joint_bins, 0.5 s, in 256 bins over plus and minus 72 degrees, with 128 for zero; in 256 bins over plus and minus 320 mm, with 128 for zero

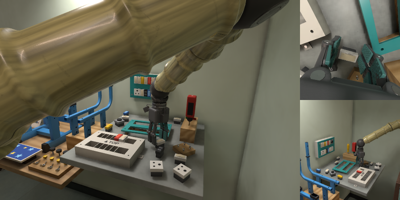R joints 130 43 36 109 -68 -60 -20, 709 -282 41, 0 0 -100, 91 -41 0, 54. Torso joints 585. Base. Camera 103 -576 394, 84 48 -25, 50 -87 3

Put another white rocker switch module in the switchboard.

128 128 128 128 128 128 128 82 128 128 128 128
